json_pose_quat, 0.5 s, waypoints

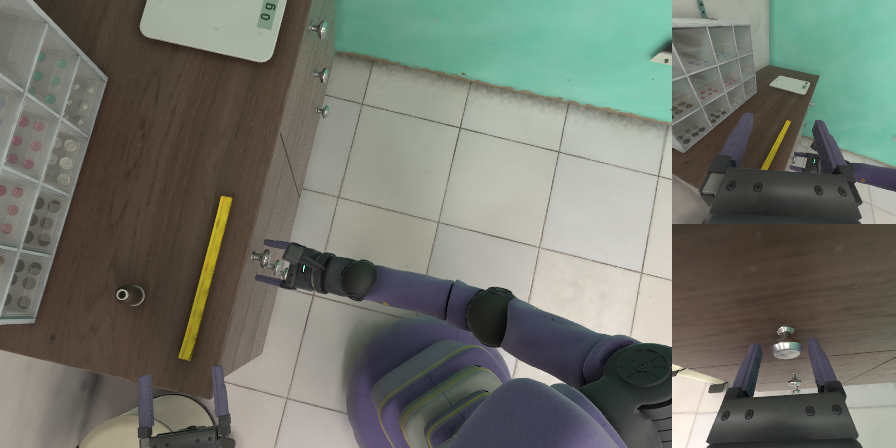R 466 144 68, 65 65 -39, 71 -71 0, 52. L 356 275 430, 91 -41 -7, -41 -91 -5, 68. Camera 333 92 1098, 12 -8 -99, -53 -85 0
{"right": {"position": [0.466, 0.144, 0.068], "rotation": [0.211, -0.770, -0.319, -0.510], "gripper": 0.052}, "left": {"position": [0.356, 0.275, 0.430], "rotation": [0.127, 0.712, -0.172, 0.669], "gripper": 0.068}}

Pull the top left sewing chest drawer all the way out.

{"right": {"position": [0.475, 0.148, 0.068], "rotation": [0.212, -0.769, -0.322, -0.510], "gripper": 0.012}, "left": {"position": [0.356, 0.274, 0.430], "rotation": [0.126, 0.711, -0.173, 0.670]}}
